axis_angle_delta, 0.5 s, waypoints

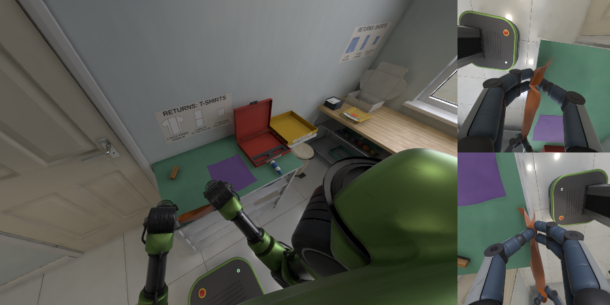R 399 -111 913, 1 0 -100, -100 6 -1, 0, tips 0 -7 143, 12 9 146, -12 8 146. L 398 86 913, 0 0 -100, 100 8 0, 0, tips 0 8 143, 12 -9 145, -12 -9 145. Base. Camera 101 -34 1615, 60 -29 -75, -43 -90 0

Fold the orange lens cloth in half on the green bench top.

right position: 5.3 0.1 -5.7; rotation: 0.01 1.00 0.00 5.1; thumb: 0.0 0.5 -0.3; index: 0.0 -0.6 -0.2; middle: 0.0 -0.6 -0.2
left position: 5.2 0.1 -5.7; rotation: -0.03 1.00 -0.01 5.2; gripper: 0.0; thumb: 0.0 -0.5 -0.2; index: 0.0 0.5 -0.2; middle: 0.0 0.4 -0.2
base: 0.0 0.0 0.0
